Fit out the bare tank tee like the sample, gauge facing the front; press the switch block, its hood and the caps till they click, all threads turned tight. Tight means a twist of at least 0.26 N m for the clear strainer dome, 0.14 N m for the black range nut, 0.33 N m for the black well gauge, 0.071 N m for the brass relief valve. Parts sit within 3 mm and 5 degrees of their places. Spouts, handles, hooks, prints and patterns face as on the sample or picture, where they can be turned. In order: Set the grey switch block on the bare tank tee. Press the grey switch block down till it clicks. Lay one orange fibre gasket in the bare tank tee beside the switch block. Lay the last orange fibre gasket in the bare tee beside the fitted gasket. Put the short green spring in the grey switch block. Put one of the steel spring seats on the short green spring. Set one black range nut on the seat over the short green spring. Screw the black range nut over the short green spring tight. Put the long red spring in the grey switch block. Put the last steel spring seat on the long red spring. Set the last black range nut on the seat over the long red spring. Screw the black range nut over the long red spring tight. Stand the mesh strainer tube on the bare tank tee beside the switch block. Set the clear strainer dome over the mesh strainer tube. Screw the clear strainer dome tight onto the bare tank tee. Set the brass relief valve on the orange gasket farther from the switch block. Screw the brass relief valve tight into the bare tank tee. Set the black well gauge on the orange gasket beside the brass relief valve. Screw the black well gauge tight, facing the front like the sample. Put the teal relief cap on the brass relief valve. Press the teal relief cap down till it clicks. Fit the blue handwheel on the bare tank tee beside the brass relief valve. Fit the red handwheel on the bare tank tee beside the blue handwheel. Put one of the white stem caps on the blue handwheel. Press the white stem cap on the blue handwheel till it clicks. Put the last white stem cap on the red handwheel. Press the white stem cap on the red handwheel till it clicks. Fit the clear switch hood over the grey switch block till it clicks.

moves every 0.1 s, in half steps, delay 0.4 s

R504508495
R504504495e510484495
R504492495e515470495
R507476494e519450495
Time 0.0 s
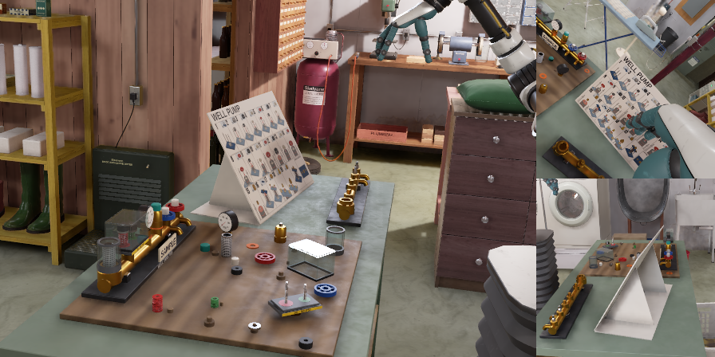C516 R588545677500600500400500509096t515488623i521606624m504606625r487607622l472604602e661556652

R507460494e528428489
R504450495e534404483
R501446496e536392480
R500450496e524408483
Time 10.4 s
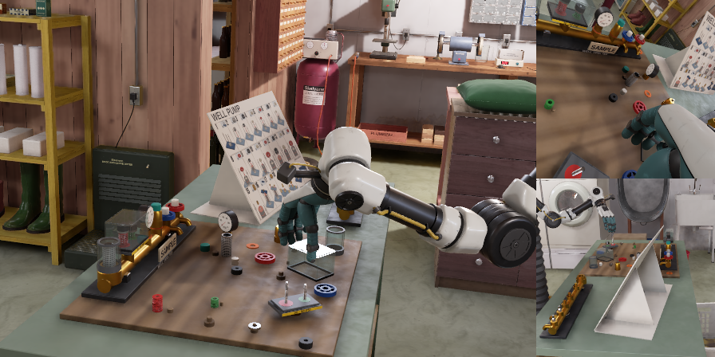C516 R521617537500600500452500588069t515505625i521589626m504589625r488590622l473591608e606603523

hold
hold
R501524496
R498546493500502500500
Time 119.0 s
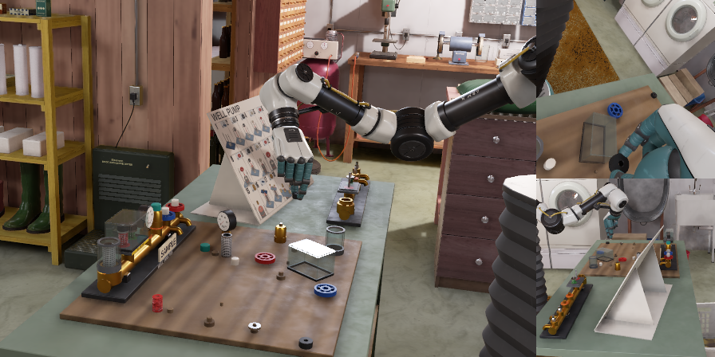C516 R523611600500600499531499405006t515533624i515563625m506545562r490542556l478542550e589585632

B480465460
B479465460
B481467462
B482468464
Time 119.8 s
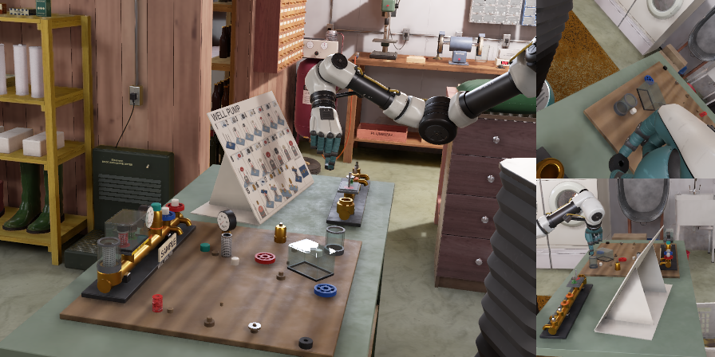C516 R547611667500600499508499400006t515533624i515563625m506545562r490542556l478542550e617585679

B495490488
B497496495
hold
hold
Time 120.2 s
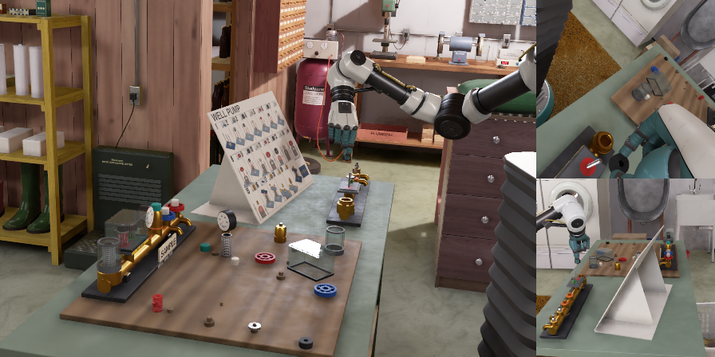C516 R559611687500600499500499400006t515533624i515563625m506545562r490542556l478542550e630585695

hold
hold
hold
hold
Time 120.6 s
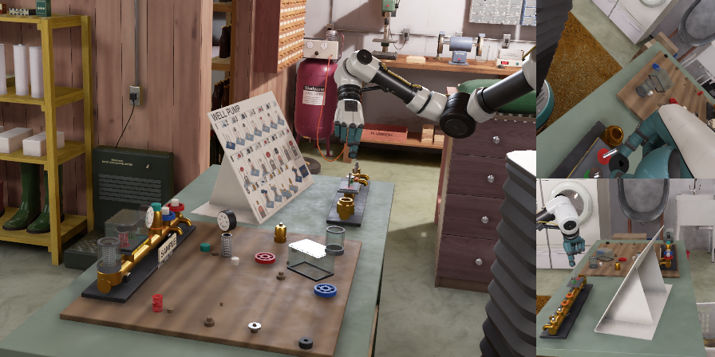C516 R563611694499600499497499400006t515533624i515563625m506545562r490542556l478542550e634585699

hold
hold
R503518499500496500500
R503536503502492501500
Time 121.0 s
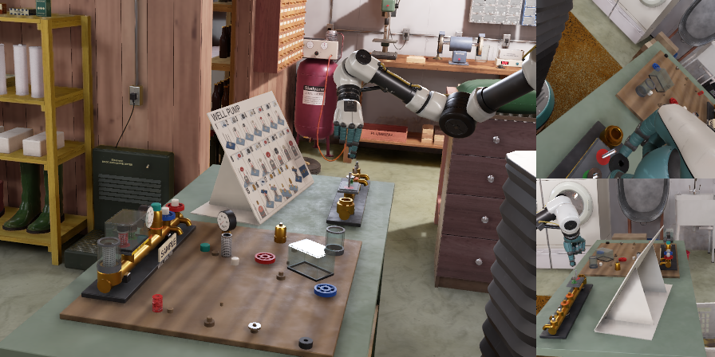C516 R563611694500600499497499400006t515533624i515563625m506545562r490542556l478542550e634585699

R503544503503492499500
R502540501503494499500
R503526499
hold
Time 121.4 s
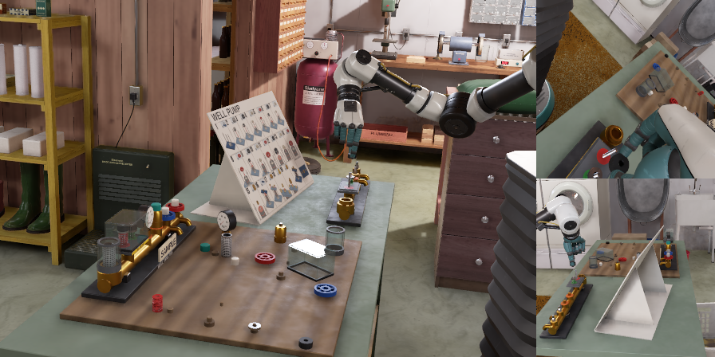C516 R563612694500600499498499400006t515533624i515563625m506545562r490542556l478542550e634585698

hold
hold
R501502498
R501506498
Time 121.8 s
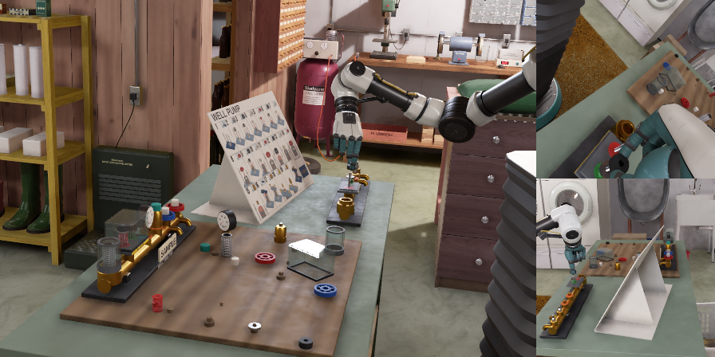C516 R563619695500600500502500400006t515533624i515563625m506545562r490542556l478542550e633588696

R501508498499500502500t503517494r500501500
R503510499
R503510499
R503510499
R501510498
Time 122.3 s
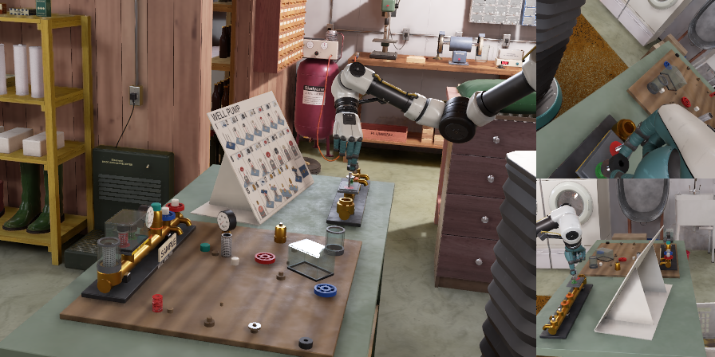C516 R563620695500600500502500400006t515533624i515563625m506545562r490542556l478542550e633588695

R501510498
R501510498
R503510497
R503508497
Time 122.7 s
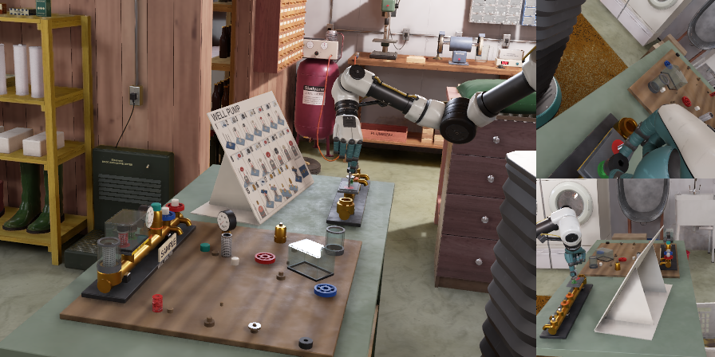C516 R563621695499600500502500400006t516533624i515563626m506545562r490543556l478542550e633588695

Rt500517495
hold
hold
R503506499500542500500t502527489i505473488m500499501l500500501
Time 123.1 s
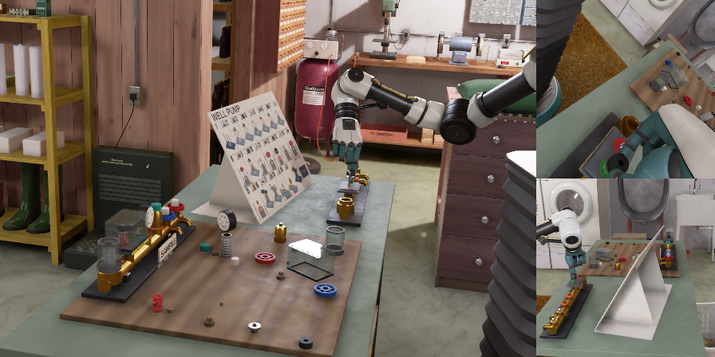C516 R563623695499600500502500400006t516533624i515563626m506545562r490543556l478542550e633589695

R503506499500584500500t504538481i508463480
R506504500500608500500t504539480i507462480
R504504500498606499500t505538480i507462479
R503504497498600499500m500501500
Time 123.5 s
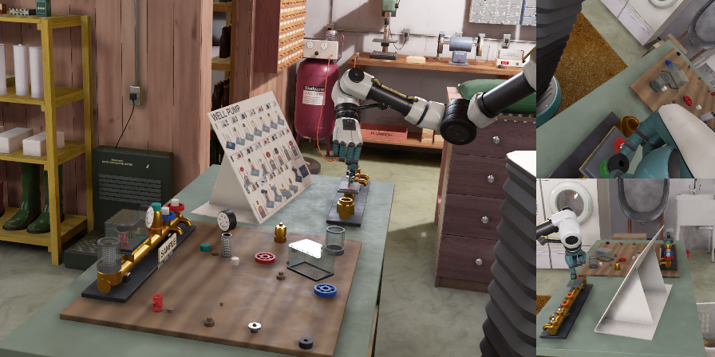C516 R563623695499600500500500400006t516533625i515563625m506545562r490543556l478542550e633589695

R501504496500594500500
R501506496502592501500
R502506494501592503500
R502504494499594502500
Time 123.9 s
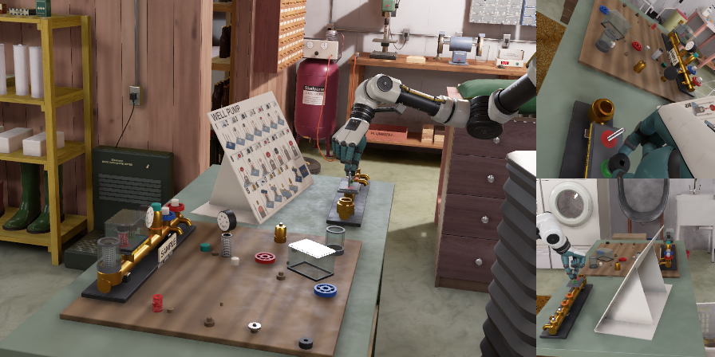C516 R564624695500600500435500424004t513534624i516563625m506544563r490543556l478542551e653588706

R501506496500600500500
R501506496500608500500t509537481
R501504496501614498500
R500506496501614498500
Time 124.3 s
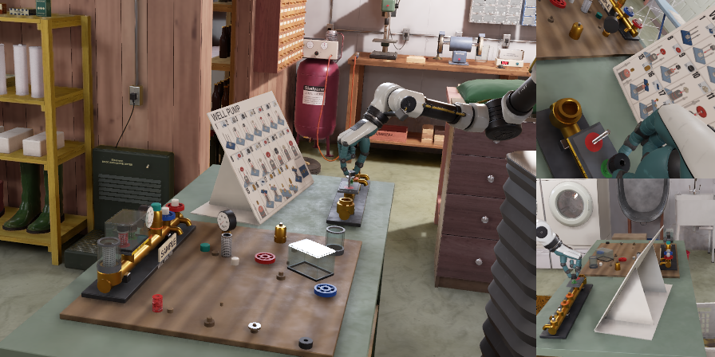C516 R564624695500600501405500469005t513534624i516563625m506545563r490543556l478542551e665589708

R500506496501612498500
R500506496501612498500
R500506496501612498500
R500506496501606498500
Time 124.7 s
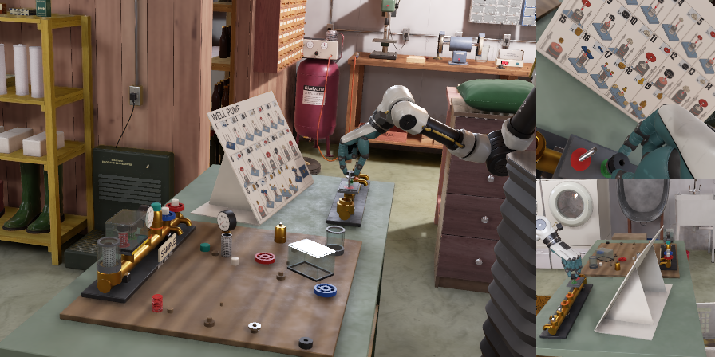C516 R564624694500600500413500549005t514534624i516563625m506545563r490543556l478542551e661607687

R500504496501570498500
hold
Rt509537480
hold
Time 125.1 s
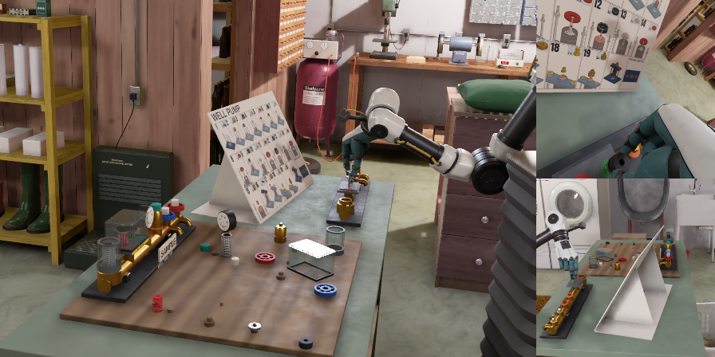C516 R564624694499600500462500593005t514534624i516563625m506545563r490543556l478542551e645613662

hold
R501506498t503520492i503479492
R498508499t498500500i500499500
R499508497500492500500t498498500i500502500
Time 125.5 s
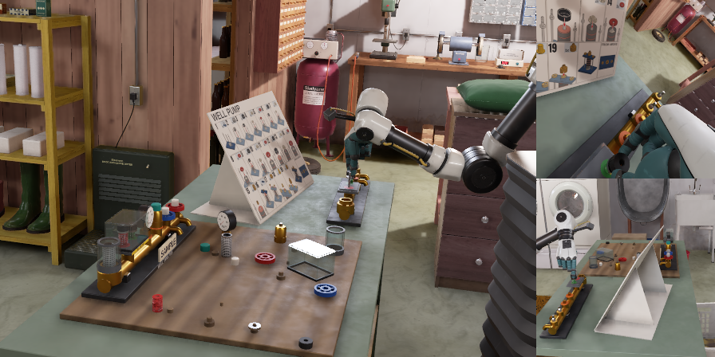C516 R564624694500600500492500600005t515534624i516563625m506545563r490543556l478542551e638611657

R499508497500478500500t498497500i500504500
R501506498500446500500t499492500i500506500m500500502r500499502l500500501
R502502501500416500500t500492500i500506500m500498506r500499504l501498505
R503500499500398500500t501495500i500502500m500498508l500499503
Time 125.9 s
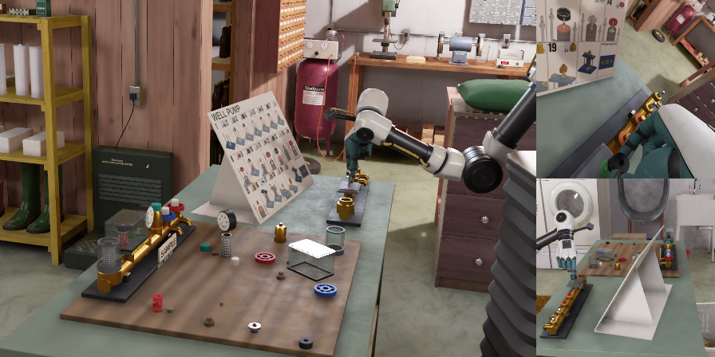C516 R564624694500600500492500600006t516533624i516563626m506545563r490543556l478542551e638611657

R503500499500392500500t501499500i500498500m500499507r500499506l501498505
R501500496499392502500m500500505r500499505l501499504
R501500496499390502500m500500502r500499505
R500500496498390499500m500500502r500500502
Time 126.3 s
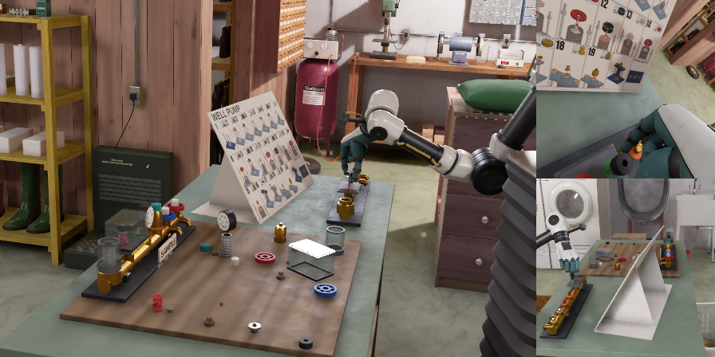C516 R563625694501600500451500587017t514525624i515571626m506544567r490542559l478540554e645613662

R500500496498394499500r500500501l500500501
R500498496497398501500r500500501
R500498496497402501500
R499498497497406501500
